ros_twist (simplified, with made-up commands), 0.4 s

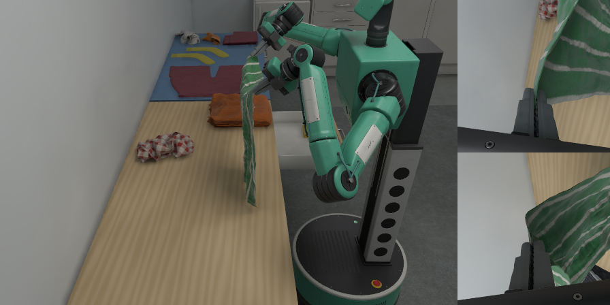R 496 -57 1321, 70 34 -63, -67 0 -74, 2. L 497 259 1322, 71 -31 -63, -66 0 -75, 2. Base. Camera 548 1454 1896, 3 -82 -57, -100 -2 -3

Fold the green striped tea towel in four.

right_twist: {linear: {x: 0.000, y: 0.000, z: 0.000}, angular: {x: 0.00, y: 0.00, z: 0.00}}
right_gripper: {position: 0.001}
left_twist: {linear: {x: 0.000, y: 0.000, z: 0.000}, angular: {x: 0.00, y: 0.00, z: 0.00}}
left_gripper: {position: 0.000}
cmd_vel: {linear: {x: 0.000, y: 0.000}, angular: {z: 0.000}}
